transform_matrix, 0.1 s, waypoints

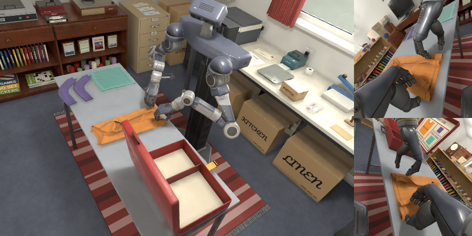R 285 -77 50, 5 5 -100, 72 69 7, 35, tips 15 21 124, 21 72 125, 3 72 125, -12 72 121, -28 74 109. L 307 70 54, 5 -4 -100, -73 68 -6, 35, tips 15 -22 124, 21 -72 125, 4 -72 125, -13 -72 122, -28 -75 110. Base. Camera 998 962 1120, -49 -54 -68, -81 57 13
right matrix: -0.696 0.717 0.048 0.285 0.719 0.694 0.048 -0.077 0.002 0.068 -0.998 0.050; gripper: 0.035; thumb: 0.015 0.021 0.124; index: 0.021 0.072 0.125; middle: 0.003 0.072 0.125; ring: -0.012 0.072 0.121; little: -0.028 0.074 0.109
left matrix: -0.684 -0.728 0.050 0.307 -0.730 0.682 -0.041 0.070 -0.004 -0.065 -0.998 0.054; gripper: 0.035; thumb: 0.015 -0.022 0.124; index: 0.021 -0.072 0.125; middle: 0.004 -0.072 0.125; ring: -0.013 -0.072 0.122; little: -0.028 -0.075 0.110
base: 0.000 0.000 0.000

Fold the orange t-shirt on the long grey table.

right matrix: -0.670 0.741 0.048 0.285 0.742 0.668 0.047 -0.079 0.002 0.067 -0.998 0.045; thumb: 0.015 0.022 0.124; index: 0.021 0.071 0.125; middle: 0.004 0.072 0.125; little: -0.028 0.075 0.109
left matrix: -0.670 -0.740 0.049 0.291 -0.742 0.668 -0.050 0.065 0.004 -0.070 -0.998 0.045; gripper: 0.034; index: 0.021 -0.071 0.125; middle: 0.004 -0.071 0.125; little: -0.028 -0.075 0.109
